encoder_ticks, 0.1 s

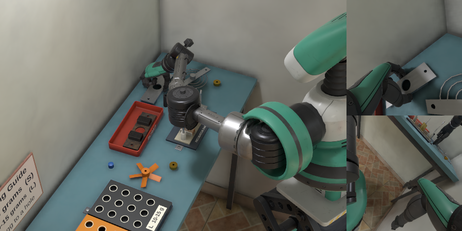R joints -41 43 3 136 43 -45 -24, 262 -200 693, 0 0 -100, 70 71 0, 96, tips 15 -12 123, 21 106 124, 4 106 125, -12 107 122, -28 104 102. L joints 88 17 -92 56 46 -70 80, 702 134 815, 0 1 -100, -87 -50 0, 48, tips 15 -16 125, 23 -78 125, 6 -78 125, -10 -40 62, -21 -39 56. Torso joints 215. Base. Camera -554 938 2123, 59 -41 -70, -57 -82 0
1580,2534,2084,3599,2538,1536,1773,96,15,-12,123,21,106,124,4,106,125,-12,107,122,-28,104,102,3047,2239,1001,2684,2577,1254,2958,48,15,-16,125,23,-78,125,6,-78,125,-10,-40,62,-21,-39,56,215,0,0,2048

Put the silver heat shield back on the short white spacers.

1580,2535,2084,3599,2538,1536,1773,96,15,-12,123,21,106,124,4,106,125,-13,107,122,-28,104,102,3049,2241,1003,2688,2578,1250,2957,33,18,-53,113,21,-57,120,5,-59,119,-10,-40,60,-21,-39,54,215,0,0,2048
